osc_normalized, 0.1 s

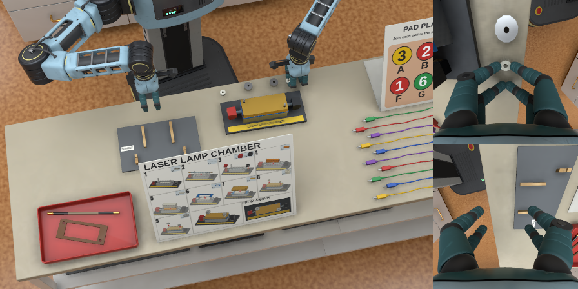R 350 -200 937, 0 0 -100, 98 -21 0, 70, tips 19 -43 131, 19 43 131, -19 43 131, -19 -43 131. L 404 263 815, 0 0 -100, -98 20 0, 12, tips 19 14 131, 19 -15 131, -19 -6 128, -19 6 128. Base. Camera 1239 -310 2625, -36 13 -92, 36 93 -1

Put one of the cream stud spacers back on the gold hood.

[0.000, 0.000, 0.000, 0.000, 0.000, 0.000, -0.25, 0.000, 0.000, 0.000, 0.000, 0.000, 0.000, 0.000, 0.000, 0.000, 0.000, 0.000, 0.000, -0.001, -0.002, 0.032, 0.000, 0.000, 0.000, 1.00, 0.000, 0.000, 0.000, 0.000, 0.000, 0.000, 0.000, 0.000, 0.000, 0.000, 0.000, 0.000, 0.000, 0.000, 0.000]
